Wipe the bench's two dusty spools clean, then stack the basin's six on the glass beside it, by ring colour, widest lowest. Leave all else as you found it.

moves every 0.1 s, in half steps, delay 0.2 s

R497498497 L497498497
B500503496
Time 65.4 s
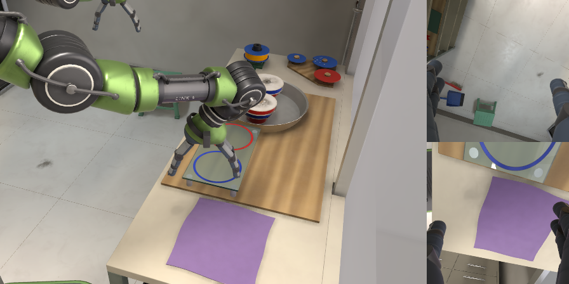C538 R501659427500600500600500507126t500425646i512574647m488574647e445577390 L420646598500600500400500493126t500575645i512426647m488426647e400588521

B501510487
L499498498 B502520473
B503530459
B503539447
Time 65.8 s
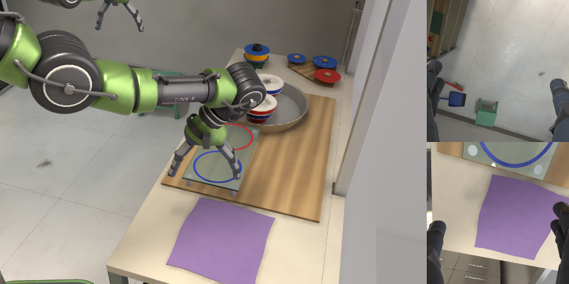C538 R501659425500600500600500503126t500425646i512574647m488574647e444577391 L426646599500600500400500497126t500575645i512426647m488426647e404588523

B504546438
B506551431
B507554427
B507555425
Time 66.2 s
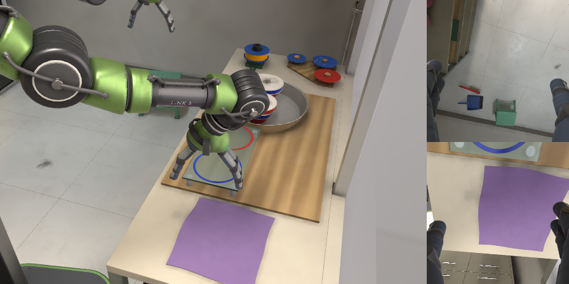C538 R502659420500600499599500486126t500425646i512574647m488574647e440577395 L459646604500600500401500514126t500575645i512426647m488426647e424588532

B506555425
B506552428
B506547435
B505541444
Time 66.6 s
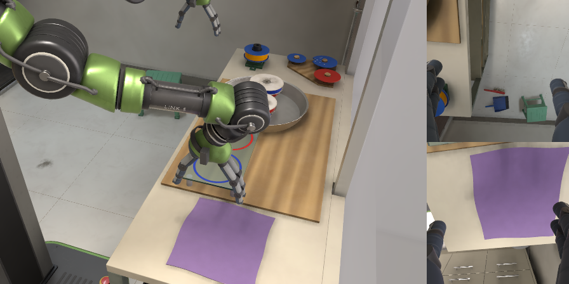C538 R503659412500600500593500464126t500425646i512574647m488574647e437577401 L500646600500600500406500535126t500575645i512426647m488426647e450588538

B503533454
B502524466
B501514480
hold
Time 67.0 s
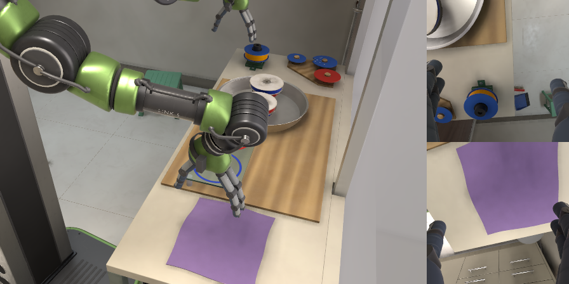C538 R503659406499600500588500452126t500425646i512574647m488574647e435577404 L526647594499600500412500548126t500575645i512426647m488426647e468588538

hold
hold
hold
hold
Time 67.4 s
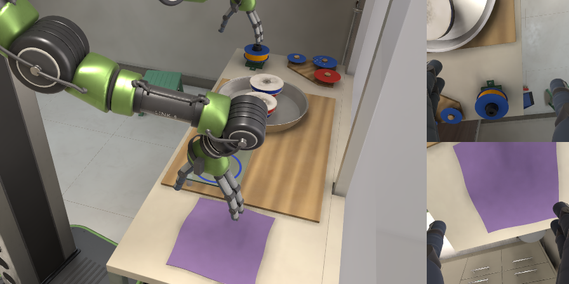C538 R502659405500600500587500451126t500425646i512574647m488574647e435578405 L528646592500600500413500549126t500575645i512426647m488426647e469588538

hold
hold
hold
hold
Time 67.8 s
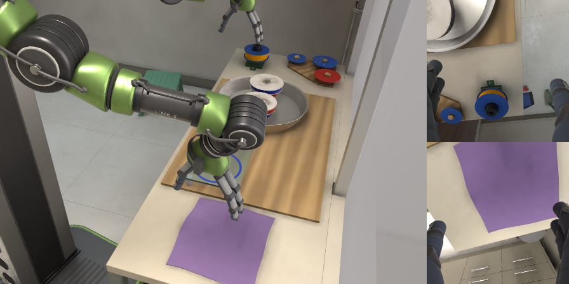C538 R502659406499600500587500451126t500425646i512574647m488574647e435577405 L528647593500600500413500549126t500575645i512426647m488426647e469588539

R496498484499502498500 L501500491500496500500t500497500i500503500m500503500
R497498471500506496500 L510506481500492500500t500489500i500511500m500511500
R501500448500512494500 L524518469500484500500t500488500i500512500m500512500
R503502426499518492500 L535526454500478500500t500489500i500511500m500511500
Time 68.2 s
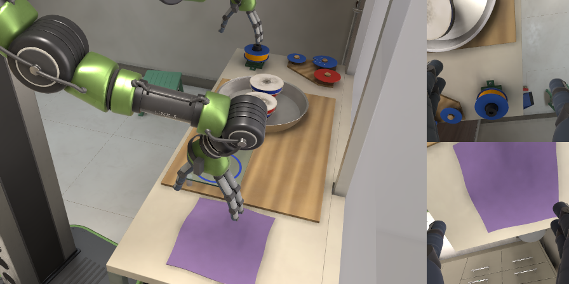C538 R502659404500600499587499450126t500425646i512574647m488574647e435577404 L529647592500600500412500547123t500571646i512431647m488431647e470587539

R504504397498524490500 L546534437501470502500t500489500i500511500m500511500
R501504377497528488500 L555538422501464502500t500489500i500511500m500511500
R493504363497530488500 L558540408500458500500t500489500i500511500m500511500
R482502357496532491500 L559538399500454500500t500489500i500511500m500511500
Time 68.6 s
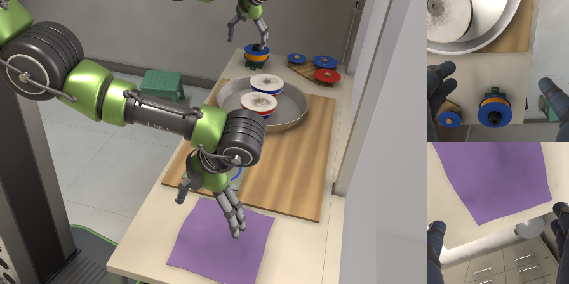C538 R504660390505600498580495440126t500425646i512574647m488574647e433578397 L536652583499600500406499534094t500556646i512445647m488445647e477583538

R470500359498530494500 L552532393502452499500t500489500i500511500m500511500
R459498365499530498500 L546524389502452499500t500489500i500511500m500511500
R457498381499526498500 L538518384502452499500t500496500i500503500m500503500
R458498399498522501500 L533514382502452499500t500486498i500511499m500511499
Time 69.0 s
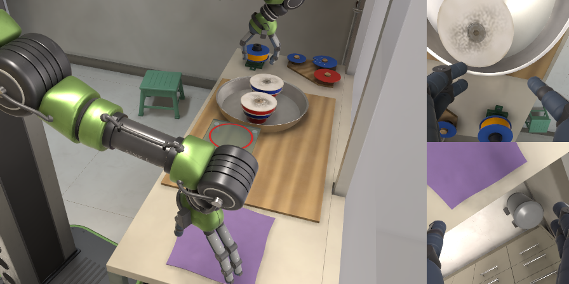C538 R500660367509600496568492427126t500425646i512574647m488574647e430578386 L546659566499600501400499508067t500543646i512458647m488458647e487574535

R466498425498516501500 L526512380502452499500t500496499i500503499m500503499
R475498448498512501500 L521508380502452499500t500485497i500512498m500512498
R484498470 L514506378502452499500t500504500i500498500m500498500
L511504375501452502500t500505501
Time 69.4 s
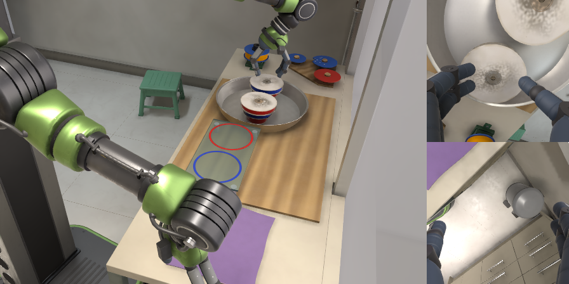C538 R495660352508600495560491420126t500425646i512574647m488574647e427577380 L551661547499600502402499481050t500533645i512466646m488466646e493570528

L506502375501450502500i500495501m500495501
L504498374501450502500
L495496373501450502500
L488496371500452500500
